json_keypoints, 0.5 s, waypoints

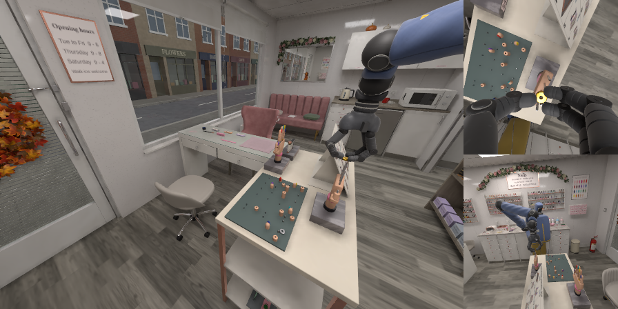R 764 -202 1123, 0 1 -100, 7 -100 -1, 9, tips 0 -18 159, 15 14 160, -15 13 159. Camera 142 26 1412, 83 30 -47, 34 -94 0
{"arm": {"points": [763.8, -202.6, 1243.1, 763.3, -187.7, 1123.2, 765.3, -216.2, 1123.0], "thumb": [0.0, -17.9, 158.7], "index": [15.2, 13.8, 159.9], "middle": [-15.2, 12.8, 159.2]}}

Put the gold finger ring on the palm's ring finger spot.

{"arm": {"points": [763.8, -209.3, 1238.5, 763.6, -196.5, 1118.5, 765.5, -222.1, 1118.5], "thumb": [0.0, -16.1, 157.9], "index": [15.2, 12.8, 159.4], "middle": [-15.2, 12.0, 158.7]}}
